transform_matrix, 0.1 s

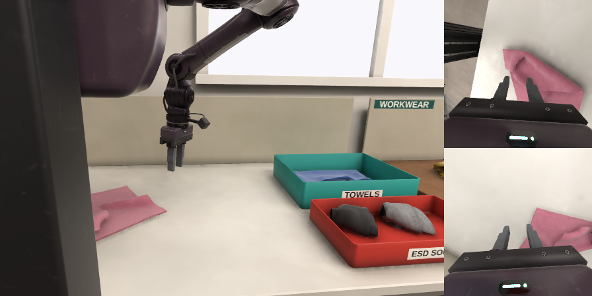R 453 -135 944, 4 8 -100, -88 48 0, 36. L 313 145 979, -33 -19 -92, 85 36 -38, 36. Base. Camera -374 -174 1210, 96 -12 -25, -12 -99 2
right matrix: -0.476 -0.878 0.042 0.453 -0.875 0.478 0.080 -0.135 -0.090 0.002 -0.996 0.944; gripper: 0.036
left matrix: -0.407 0.851 -0.331 0.313 0.912 0.363 -0.190 0.145 -0.042 -0.379 -0.924 0.979; gripper: 0.036
base: 0.000 0.000 0.000

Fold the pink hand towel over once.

right matrix: -0.499 -0.866 0.041 0.447 -0.863 0.501 0.070 -0.132 -0.081 0.000 -0.997 0.941
left matrix: -0.275 0.912 -0.305 0.337 0.961 0.252 -0.113 0.142 -0.027 -0.325 -0.945 0.982
